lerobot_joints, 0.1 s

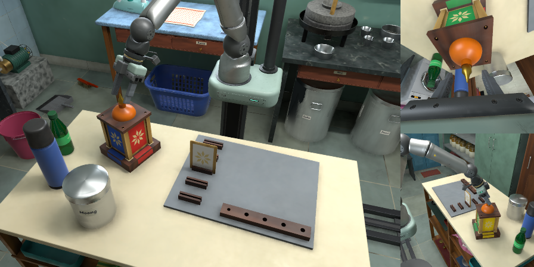R joints 44 17 16 103 -9 29 7, 549 -298 260, 45 -26 -85, 50 86 0, 60. Torso joints 539. Camera 1318 181 884, -71 -19 -67, -26 96 1
{"j1.pos": 43.6, "j2.pos": 16.5, "j3.pos": 15.8, "j4.pos": 103.5, "j5.pos": -9.3, "j6.pos": 29.4, "j7.pos": 7.5, "grip.pos": 54, "t1.pos": 539.4}

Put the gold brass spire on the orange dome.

{"j1.pos": 44.8, "j2.pos": 12.7, "j3.pos": 16.7, "j4.pos": 103.9, "j5.pos": -7.0, "j6.pos": 32.6, "j7.pos": 5.7, "grip.pos": 54, "t1.pos": 539.4}
